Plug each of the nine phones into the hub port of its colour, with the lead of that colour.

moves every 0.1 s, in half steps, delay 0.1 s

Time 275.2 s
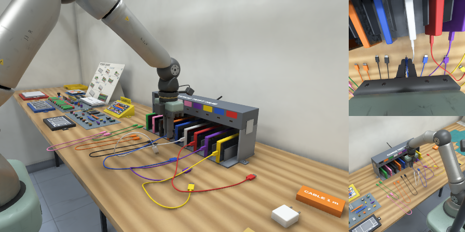C516 R496571437500600500562500422006e438461392

R511530528
R508520512
hold
R500500500501500498500
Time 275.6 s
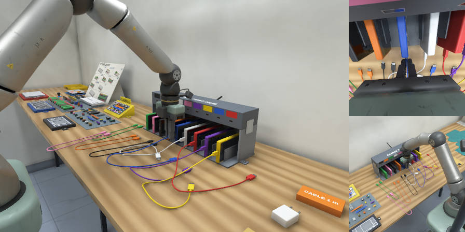C516 R497575443499600499565500424006e441464396

hold
hold
hold
R505500504
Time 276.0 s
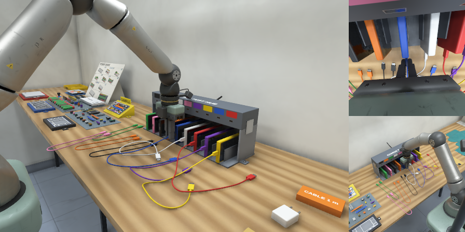C516 R497575443500600500565500424006e441464396

R510500508
R512500509
R510498506
R510500508
